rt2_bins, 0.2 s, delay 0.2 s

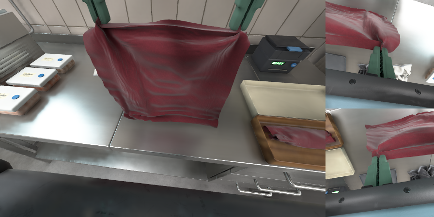R 433 -93 331, 4 0 -100, -1 100 0, 2. L 437 137 332, 4 0 -100, 1 100 0, 2. Base. Head 6 53. Camera 198 7 394, 60 6 -79, 10 -100 0

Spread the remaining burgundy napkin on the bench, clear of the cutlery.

0 128 128 128 128 128 128 255 128 128 128 128 128 128 255 120 154 128 128 128
